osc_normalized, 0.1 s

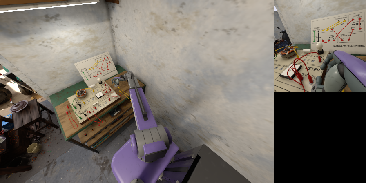R 700 -150 964, 0 74 -67, 100 0 0, 7, tips 18 29 104, 18 66 105, 6 36 87, -8 31 78, -18 32 71. Base. Head -42 50. Camera 14 118 1673, 48 -43 -76, -67 -74 0

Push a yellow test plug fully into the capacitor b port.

[0.003, -0.025, -0.009, -0.076, -0.062, 0.075, 0.85, 0.000, 0.000, 0.000, 0.000, 0.000, 0.000, 0.000, 0.000, 0.000, 0.000, 0.000, 0.000, 0.000, 0.000, 0.000, 0.000, 0.000, 0.000, 0.000, 0.000]
